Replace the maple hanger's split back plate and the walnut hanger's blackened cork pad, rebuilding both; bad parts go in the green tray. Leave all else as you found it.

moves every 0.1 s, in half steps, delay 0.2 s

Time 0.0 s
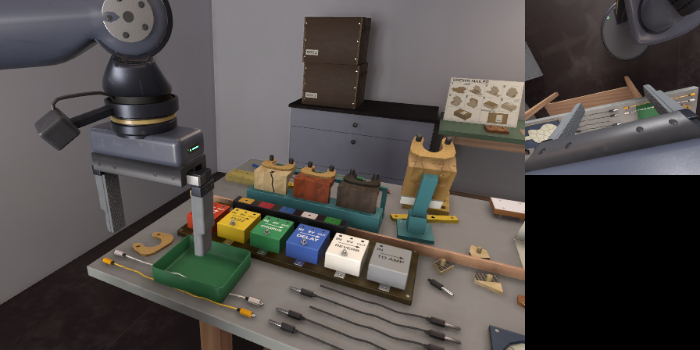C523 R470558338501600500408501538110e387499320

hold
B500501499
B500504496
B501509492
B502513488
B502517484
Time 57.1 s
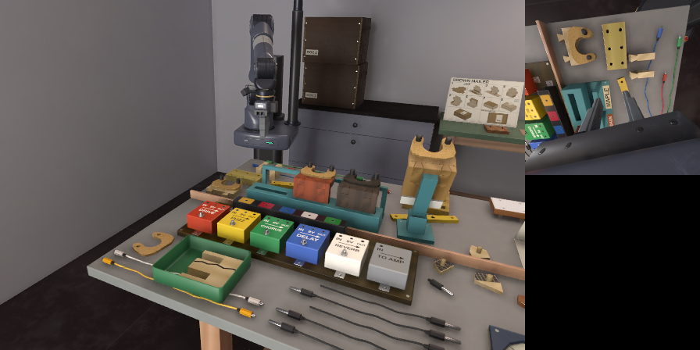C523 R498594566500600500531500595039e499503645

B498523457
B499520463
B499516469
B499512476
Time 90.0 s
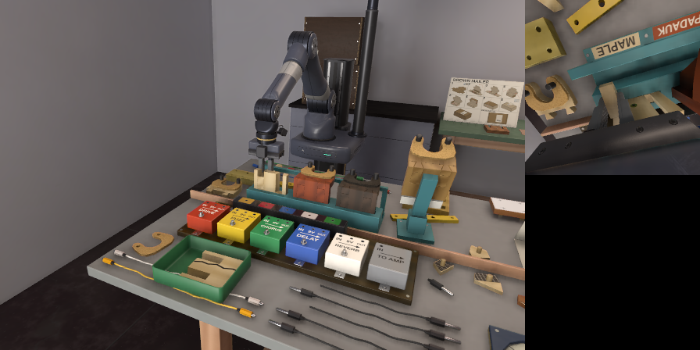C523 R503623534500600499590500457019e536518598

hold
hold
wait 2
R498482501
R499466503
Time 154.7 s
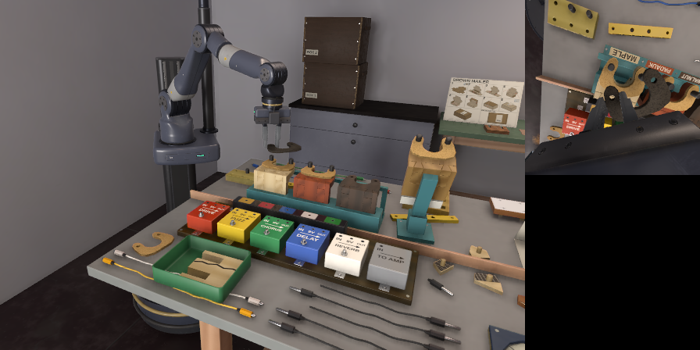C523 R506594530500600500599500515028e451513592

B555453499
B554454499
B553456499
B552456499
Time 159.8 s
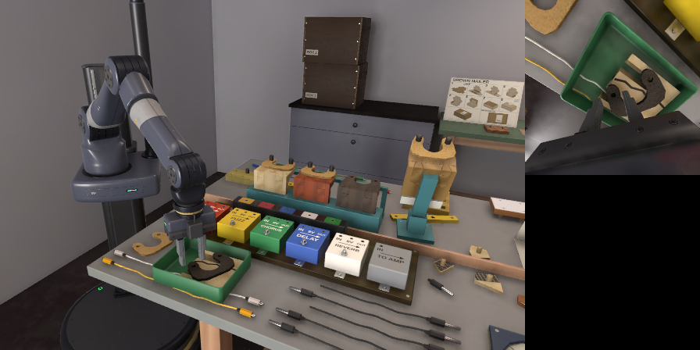C523 R457632432499600499587501549039e411529489

R425488553500484500500
R417492555502480499500
R414502558502480499500
R416510558500482500500
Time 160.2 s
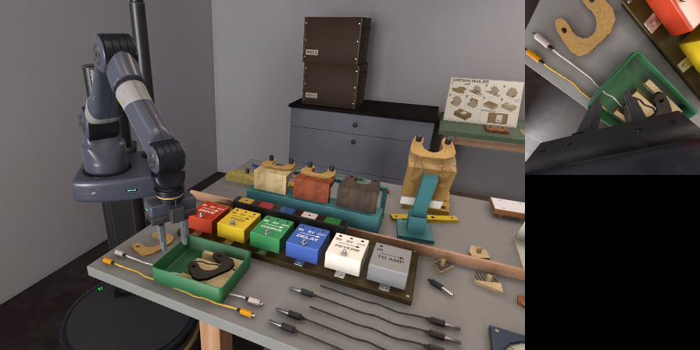C523 R441629442500600500580500559043e402516496

R421522554500482500500
R426532550500484500500
R438532542500488500500
R450528534502488499500
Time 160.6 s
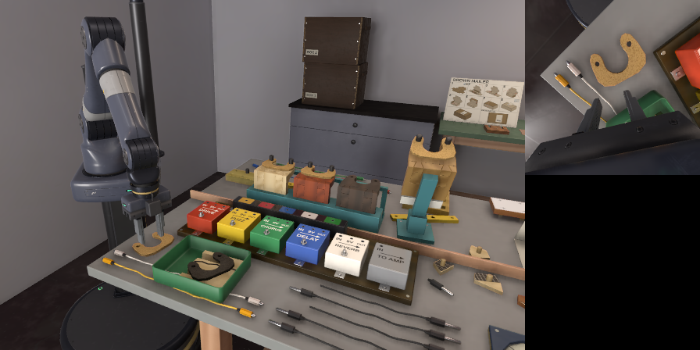C523 R424634454500600500572500570043e395509500

R465518522502492499500
R477510514500496500500
R490504508
hold
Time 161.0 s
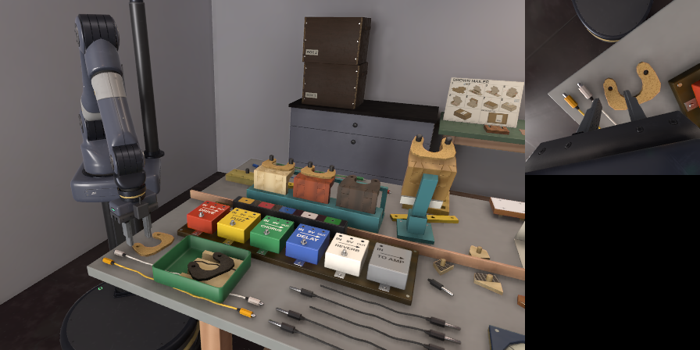C523 R416638459501600500567499574043e392508499

hold
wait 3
R500500500
hold
hold
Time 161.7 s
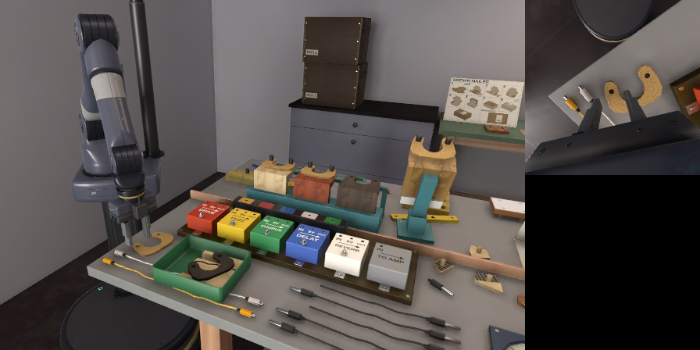C523 R416638460500600500567500574043e393508499

hold
R498498501
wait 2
R497512503
R495524504500498500500
R495528504
R496522501
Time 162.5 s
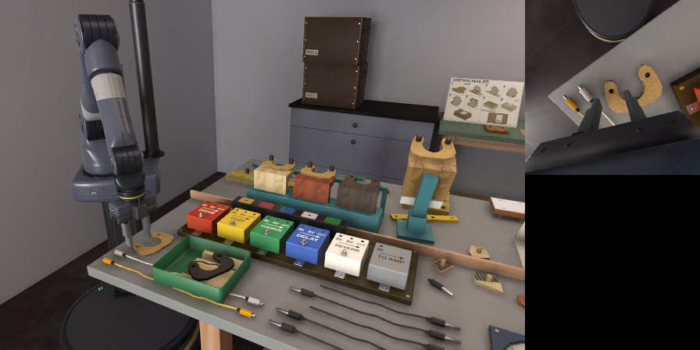C523 R416640460500600500567500574043e393509498

R498512501
hold
hold
R499498503500500500478
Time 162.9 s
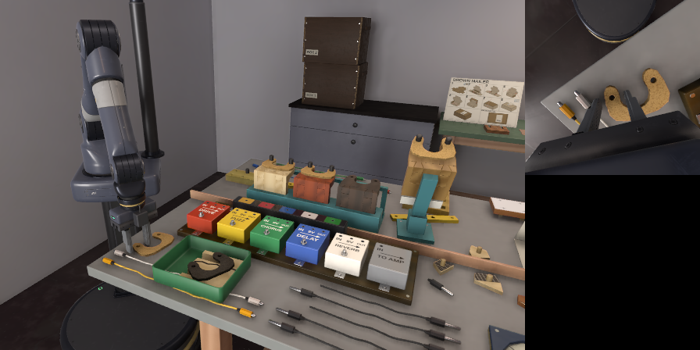C523 R416645460500600500567500575043e395512496

hold
hold
hold
hold
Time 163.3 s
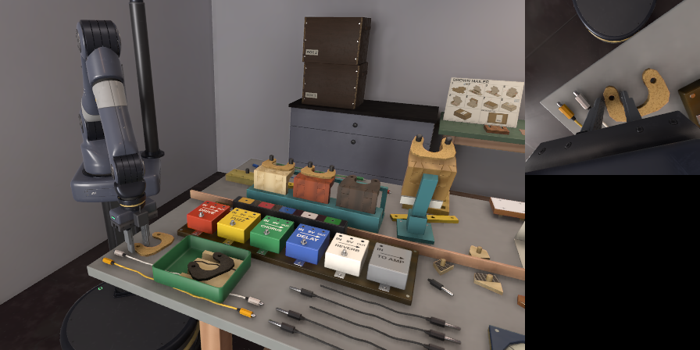C523 R416645460500600500567500575028e395512496

hold
R498500501500500500492
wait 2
R498488501
R500472500
R509448495500504500500
R520430489500510500500
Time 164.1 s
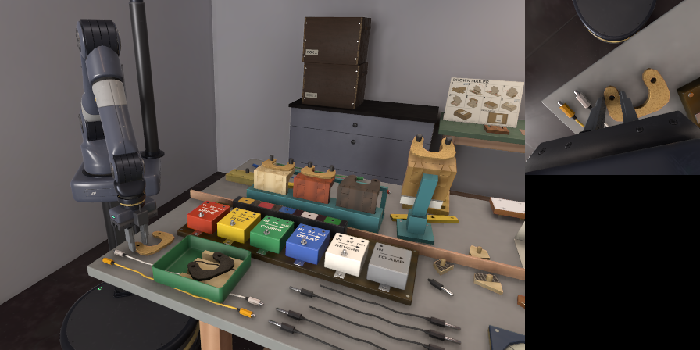C523 R416642460500600500567500575028e394510497

R534422482500516500500
R547418476500520500500
R552422472500524500500
R554428471500528500500
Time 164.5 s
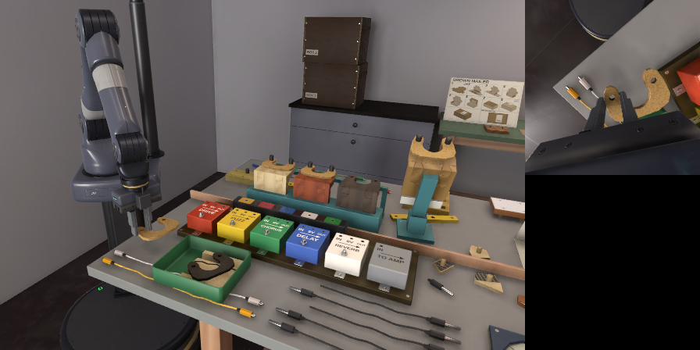C523 R422628457500600500573500568028e392505503

R557430470500530500500
R561428467499530498500
R559430468499528498500
R557432470502526499500
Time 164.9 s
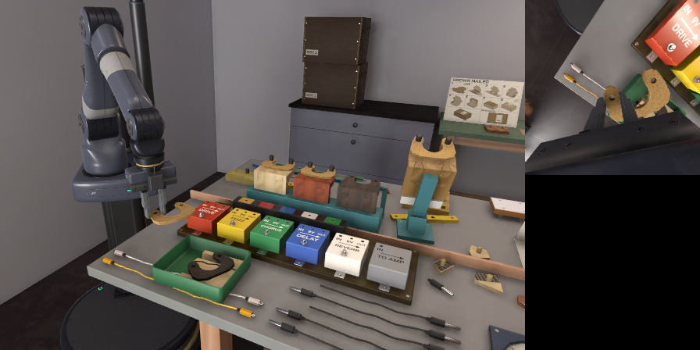C523 R435612450500600500586500551028e393504506

R551440475500524500500
R539452478500520500500
R527466485500514500500
R515480493499508498500
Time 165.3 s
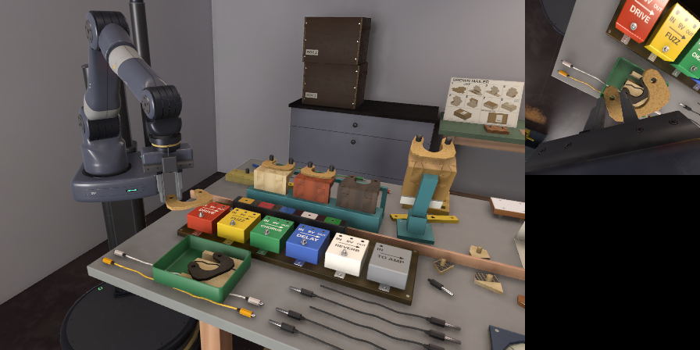C523 R448597443500600500595500532028e398507505

R504490499
hold
hold
hold
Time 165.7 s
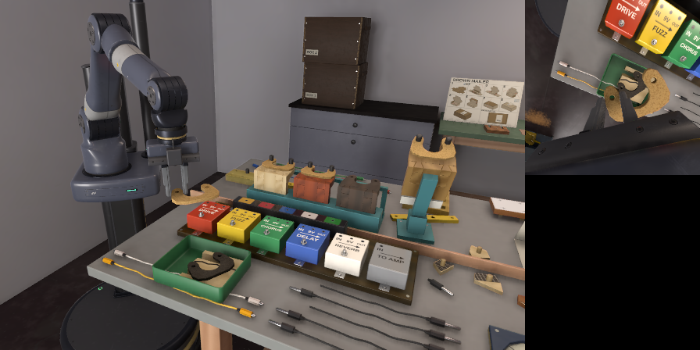C523 R450594442501600500596499528028e399508505

R498498501
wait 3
B499501500
B495504500
B489508499
B482513499
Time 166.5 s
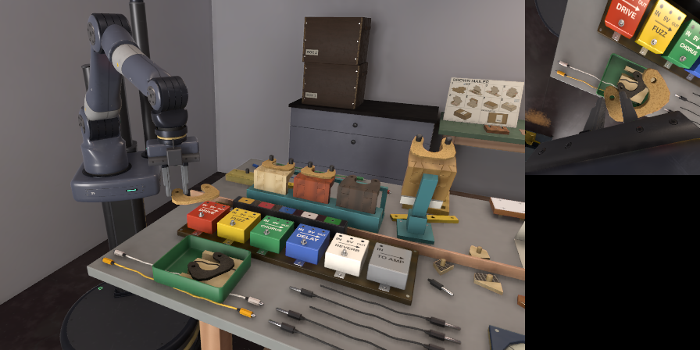C523 R450594442501600500596499529028e399508505

B476517499
B471521498
B466525498
B462529498
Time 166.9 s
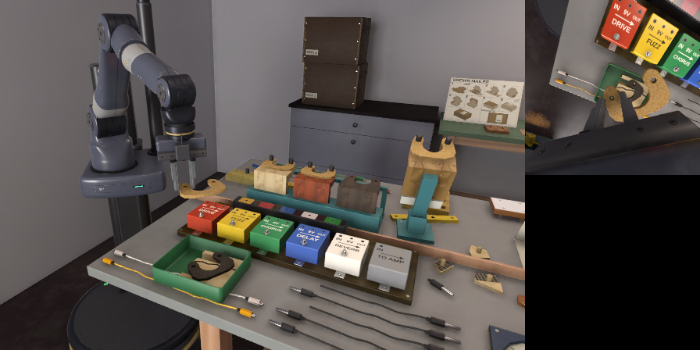C523 R454594454501600500596499528028e404508516

B457532497
B453534497
B450536497
B447539497
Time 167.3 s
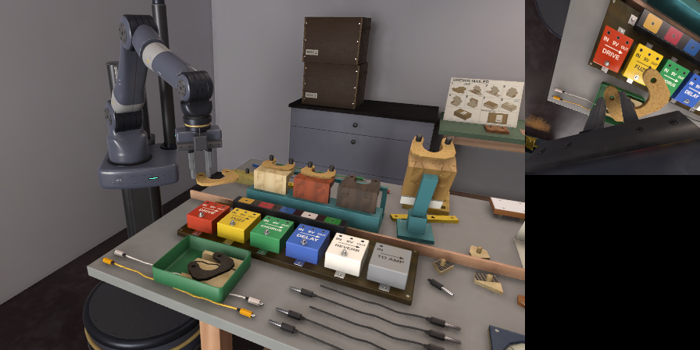C523 R462594474501600500596499527028e412508537

B446540497
B444542497
B443542497
B442543496
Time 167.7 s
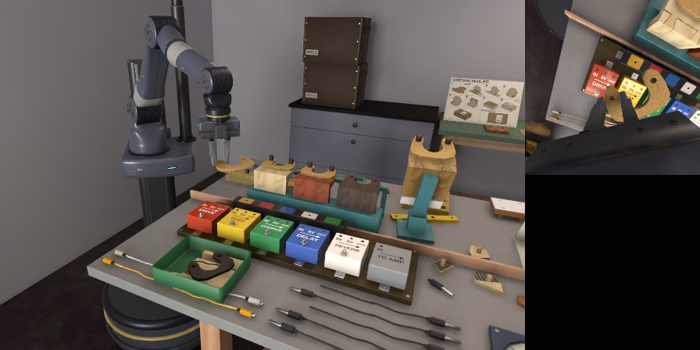C523 R473594500501600500596499527028e423508564

B443543496
B445541497
B444541497
B448538497
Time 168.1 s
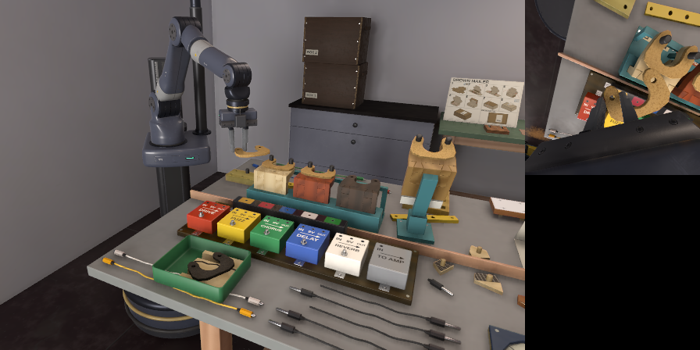C523 R484594527501600500597499525028e436508592

B449537497
B453534497
B456532497
B461529498
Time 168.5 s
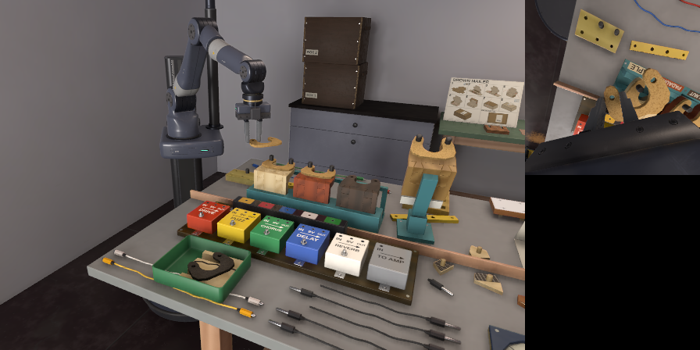C523 R494594552501600500597499525028e446508616

B467525498
B471522498
B476518499
B481514499
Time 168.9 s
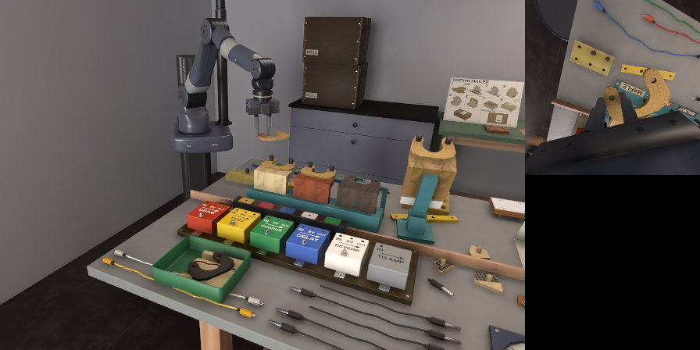C523 R502594569501600500597499524028e454508634

B487509499
B494504500
B498503497
B496509489
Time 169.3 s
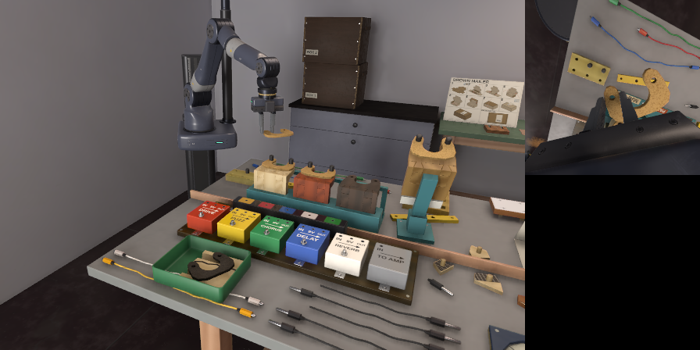C523 R505594575501600500597499524028e457508640

B492518477
B488528466
B484537455
B481545445
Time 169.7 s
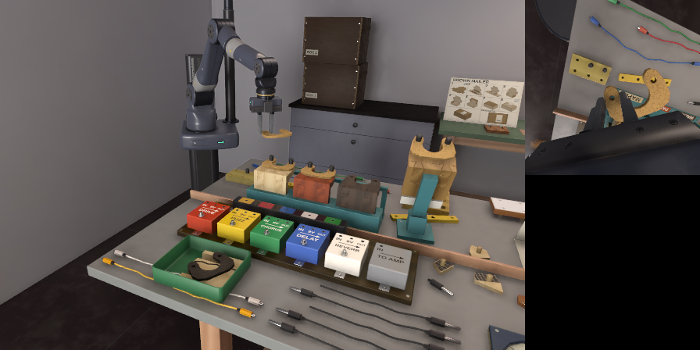C523 R503594574501600500598499518028e459508642

B479550438
B478555431
B476560425
B476562423
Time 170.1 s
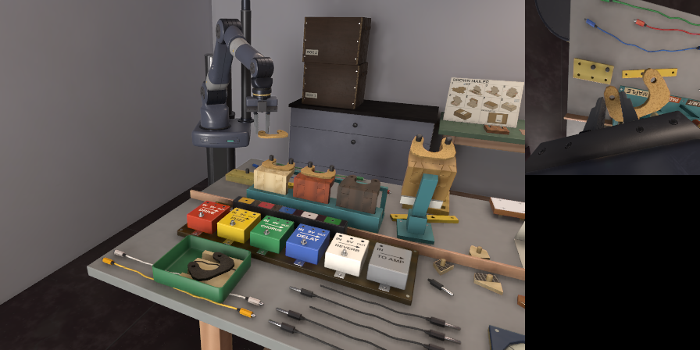C523 R498594573501600500600499499028e468508648

B476562424
B476562424
B477559428
B479553435
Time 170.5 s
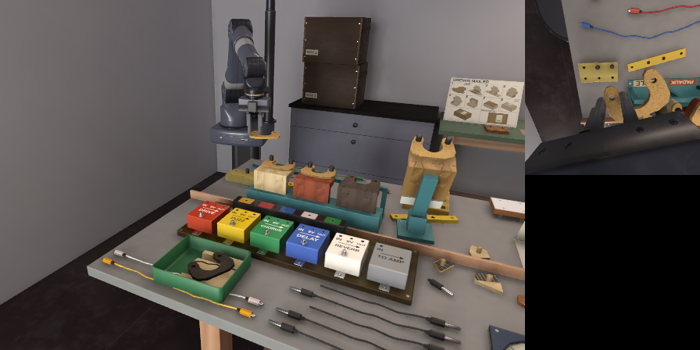C523 R491594573501600500597499475028e480508653

B480549439
B483542448
B486532459
B489523470
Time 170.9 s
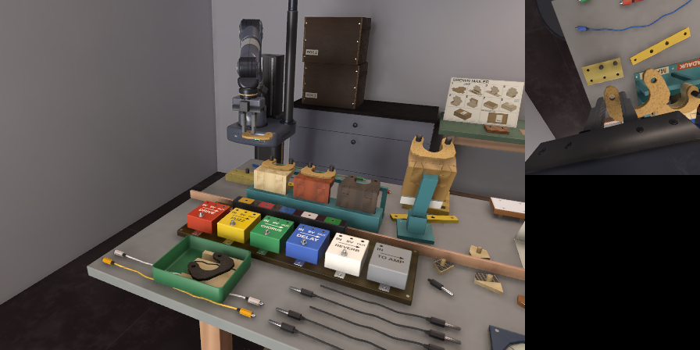C523 R487594574501600500592499460028e487508654

B493514481
B498507493
B499506499
B498513499
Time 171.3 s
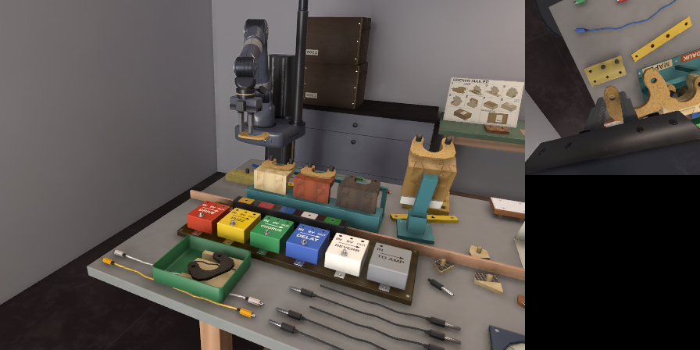C523 R485594575501600500588499453028e492508655

B497524497
B496534497
B495542496
B494550495
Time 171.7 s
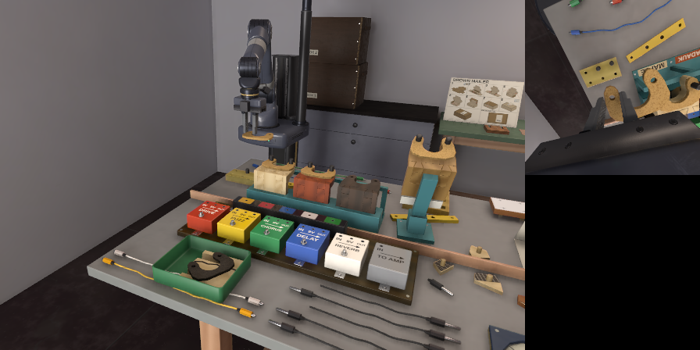C523 R490594572501600499588499452028e498508653

B494556494
B493559494
B493564493
B493565493
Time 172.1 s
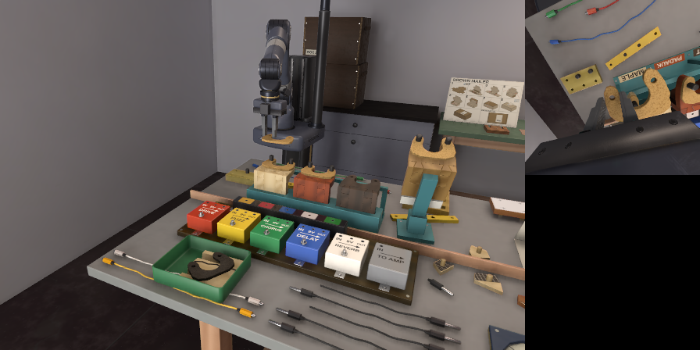C523 R512594561501600500587499451028e522508641

B492567493
B492568493
B492566493
B493562493
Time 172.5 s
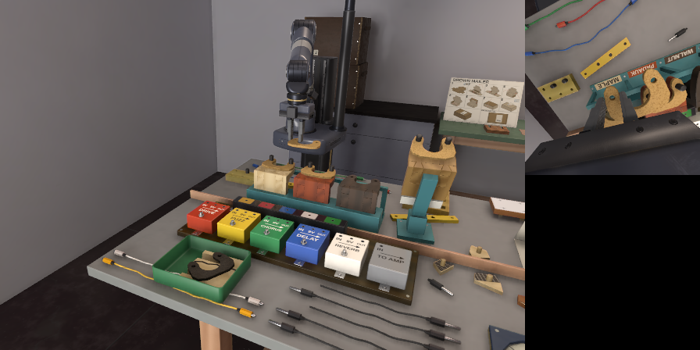C523 R535594549501600500586499449028e547508628

B493559493
B494551495
B495546495
B496538496
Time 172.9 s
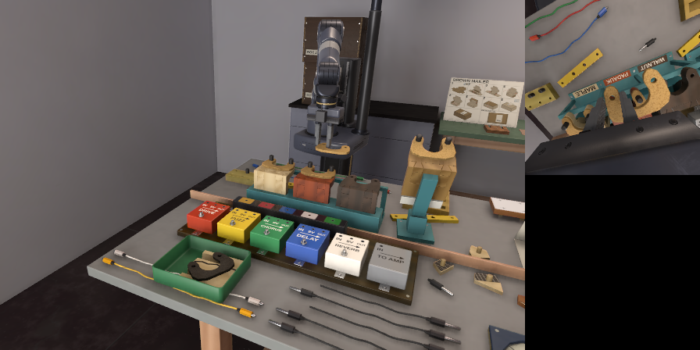C523 R553594539500600500585499447028e563508620

B497529497
B497520498
B498511499
hold
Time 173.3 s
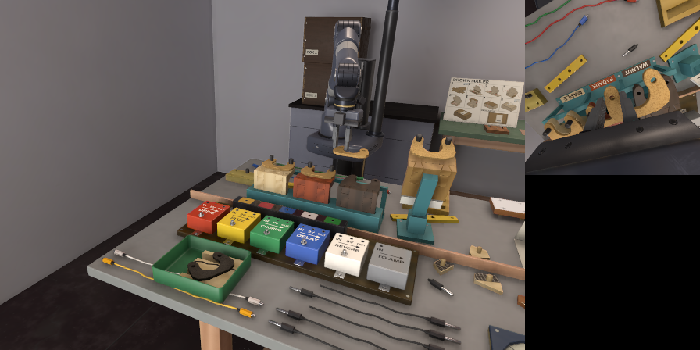C523 R565594531500600500584499446028e578508612

hold
hold
hold
hold
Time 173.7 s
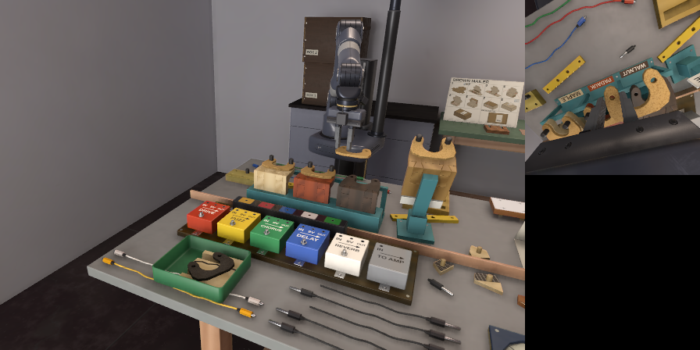C523 R566594531501600499584499446028e580508610

hold
hold
R502504493
R506510481
R511520463500502500500
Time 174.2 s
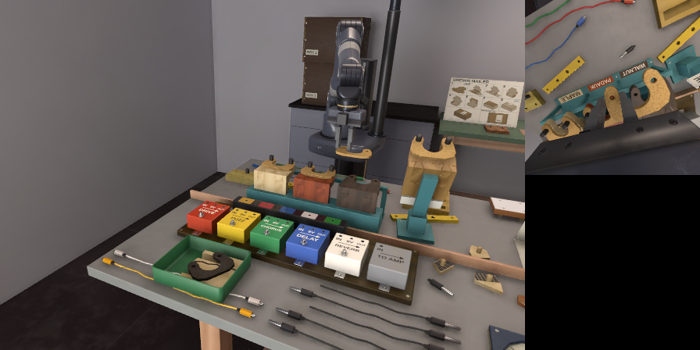C523 R566594530501600499584499446028e580508610

R514528449
R516532446499502498500
R515526451
R509516465498502501500
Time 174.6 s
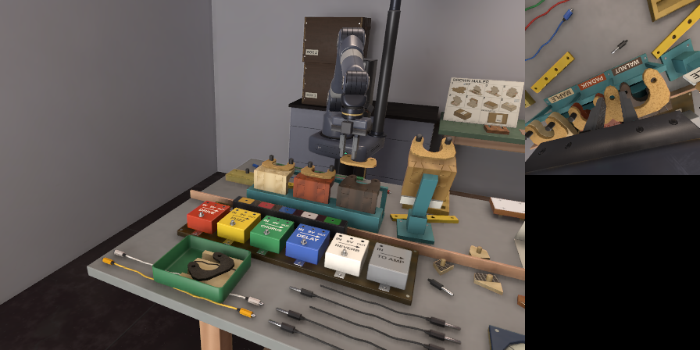C523 R569600520501600500584499445028e581517600

R506510481
R503502495
hold
R499498503
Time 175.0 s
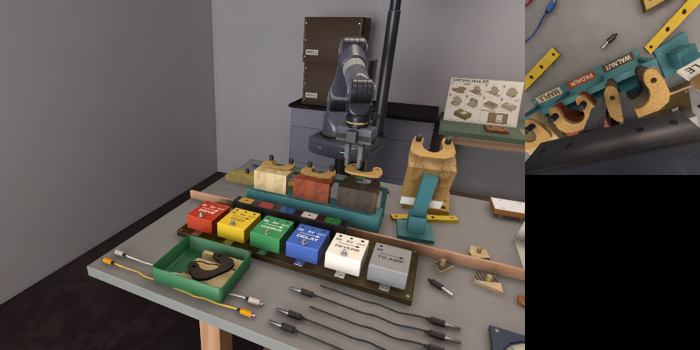C523 R571603514501600499583499444028e581522596

hold
hold
hold
hold
R497498505
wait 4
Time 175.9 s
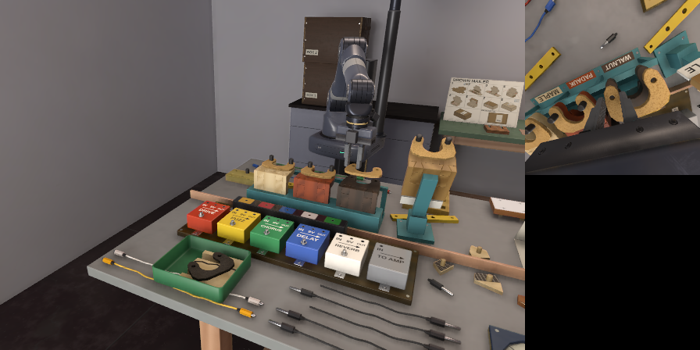C523 R571603514501600499583499444028e581522596

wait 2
R499506503
R499518504
R499526504
R499528503499500498500
R499524503
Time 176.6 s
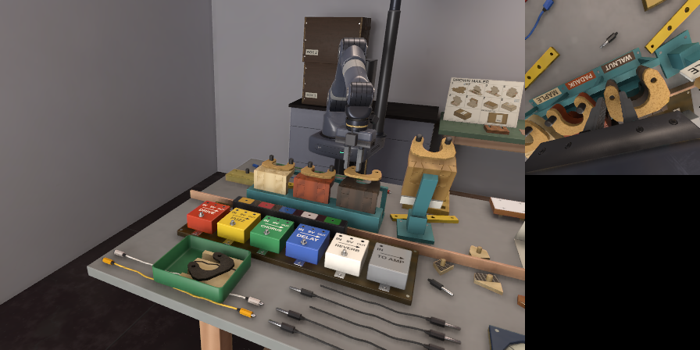C523 R571607514501600499583499444028e581523595

R499516503
hold
hold
hold
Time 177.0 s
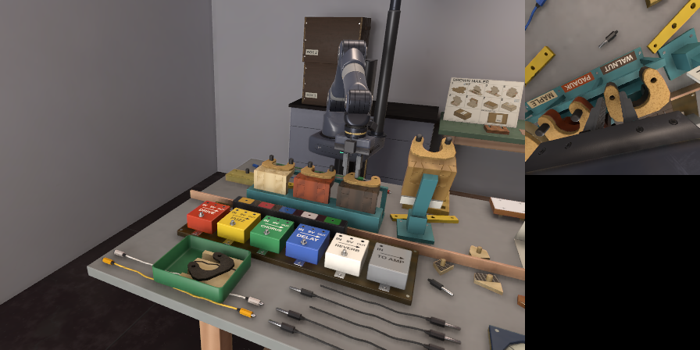C523 R571611514501600499583498444028e581524594

hold
R499500504500500500511
hold
hold
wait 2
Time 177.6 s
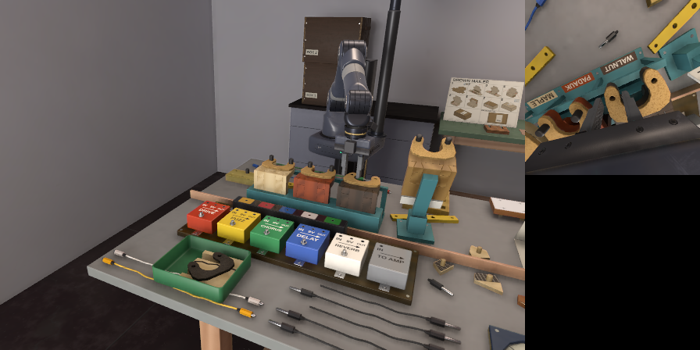C523 R571611514501600499583499444039e581524594

hold
R499484503
R499468503
R491452510
R478444522500500500490
R455456541500498500500
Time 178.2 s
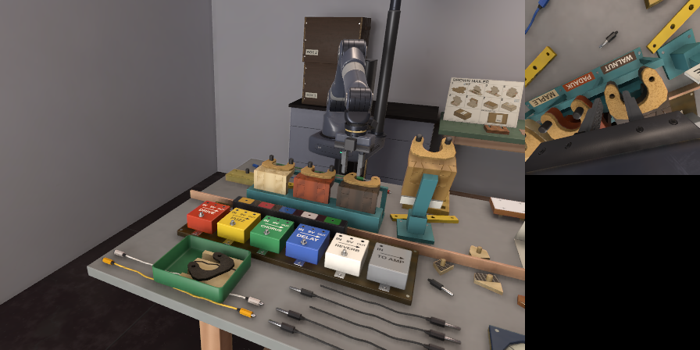C523 R571607515501600499583499444039e581522596

R435476558500496500500
R424492568500496500500
R419498572500496500500
R417502574500496500500
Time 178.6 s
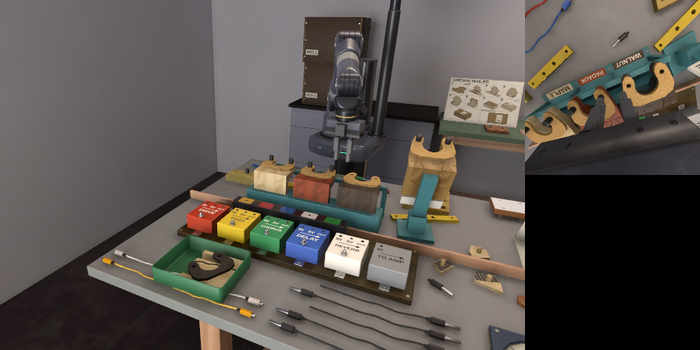C523 R562600522501600499584499445029e577516602

R419504572501496502500
R421514571501496502500
R424526568500496500500
R425532565500496500500
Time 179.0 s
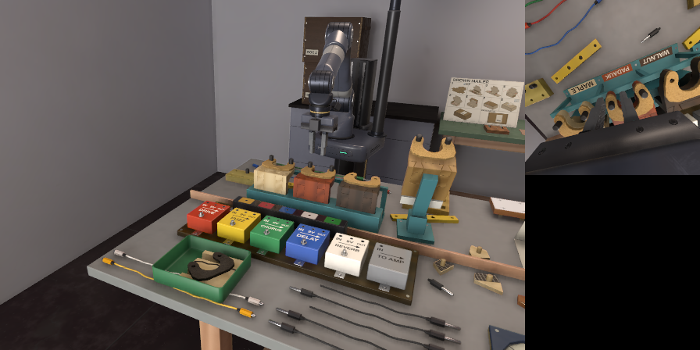C523 R542601539501600499586499449029e568508613

R424538568
R424540568501496502500
R423540566
R427540565501496502500
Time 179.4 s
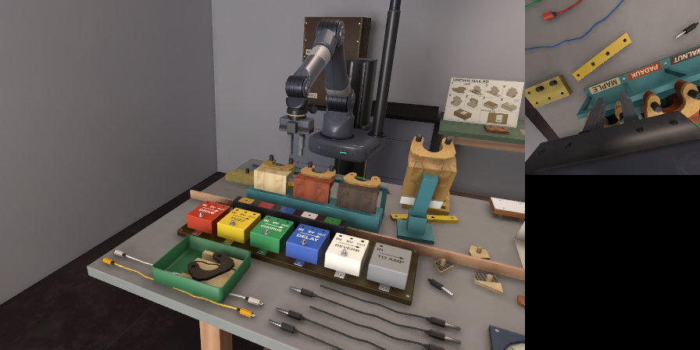C523 R525608554501600499587499451029e560508618

R427540565
R425540565500496500500
R425540565
R427538565501498502500
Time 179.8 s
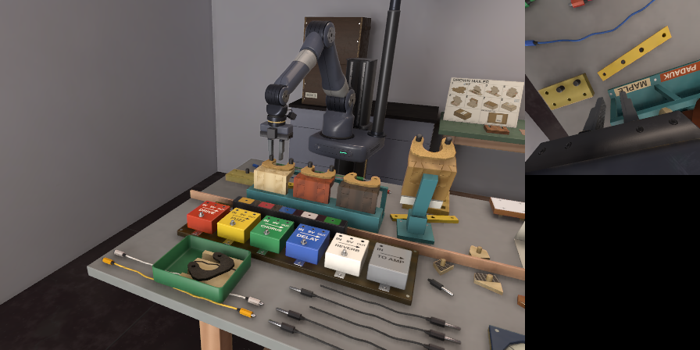C523 R508618568501600500588499453029e551510621

R428536562501496502500
R438532555
R450526544500498500500
R466518530
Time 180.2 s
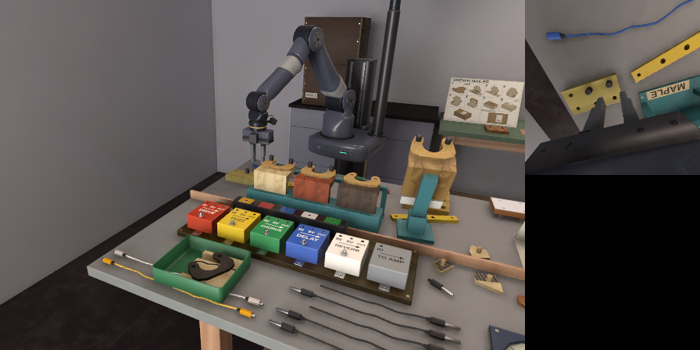C523 R492626581501600500590499456029e541515625

R481510519501498502500
R492504509
hold
hold
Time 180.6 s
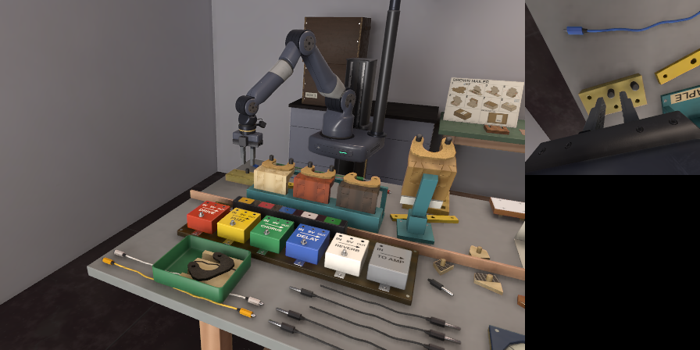C523 R485630587500600500590500457029e537517626

hold
R501498502
hold
R503498501
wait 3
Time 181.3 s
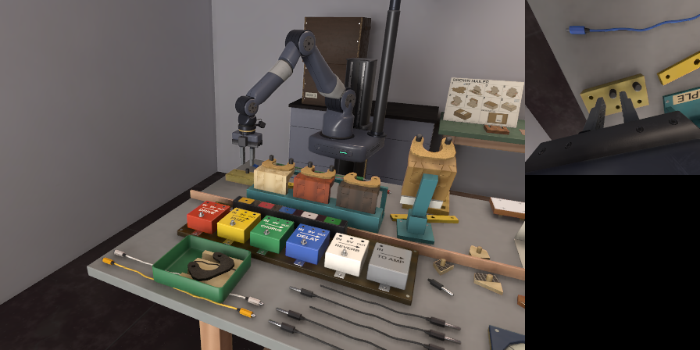C523 R485630587500600500590500457029e537517626

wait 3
R500506500
R501516502
R501526502
R501532502
R501526502
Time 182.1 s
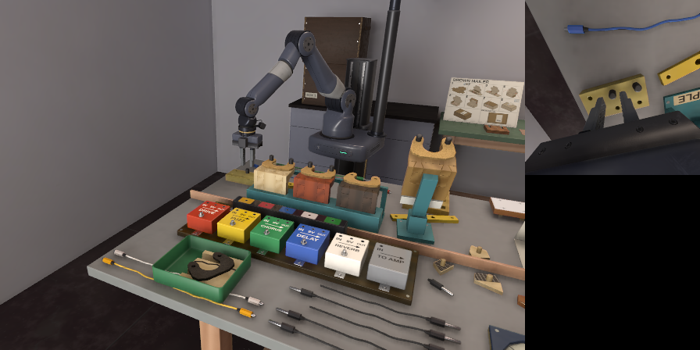C523 R485633587500600500590500457029e536518625

R501514502498500501500
R501506502
hold
hold
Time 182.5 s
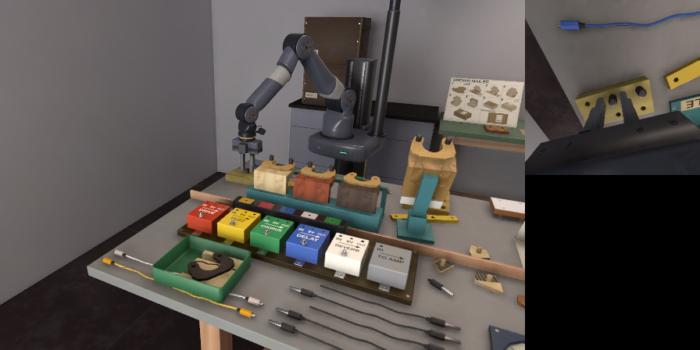C523 R485637587500600500590500457029e534520624

R503498501500500500479
hold
hold
hold
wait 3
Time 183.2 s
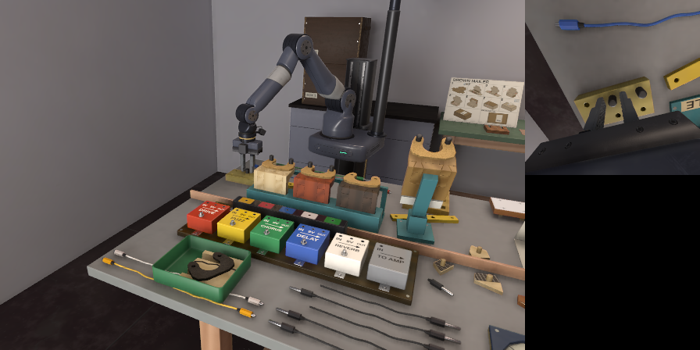C523 R486638587500600500590500457019e534520624

hold
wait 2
R501486502
R501470502
R503452501
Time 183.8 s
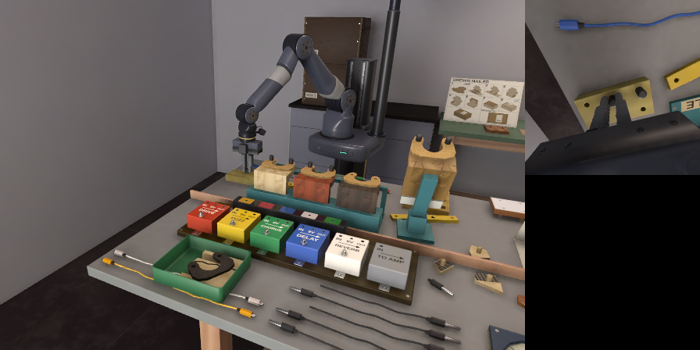C523 R486638587500600500590500457014e534520624

R508444497
R522446484
R541454471
R561460456
